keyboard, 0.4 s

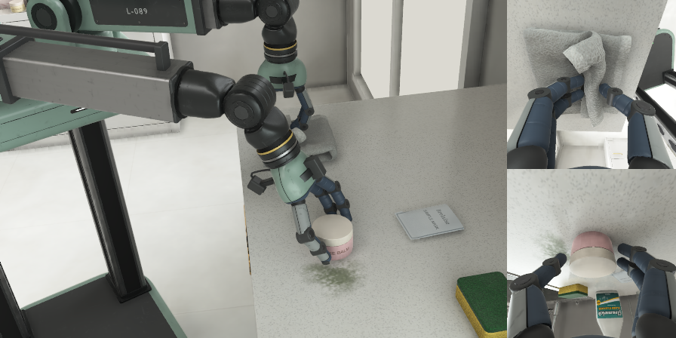R 64 613 737, 43 89 -16, 35 0 94, 75, tips 0 -46 146, 12 46 147, -12 46 147. L 8 595 1045, -1 100 2, -100 -1 -7, 21, tips 0 20 146, 12 -19 146, -12 -19 147. Camera 641, -5 55 84, 100 9 0

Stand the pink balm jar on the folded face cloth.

R> x8 index 0 -6 0 middle 0 -6 0 L> a32 r15 s2 i3 j7 x7 thumb 0 0 -1 index 0 0 -1 middle 0 -1 -1
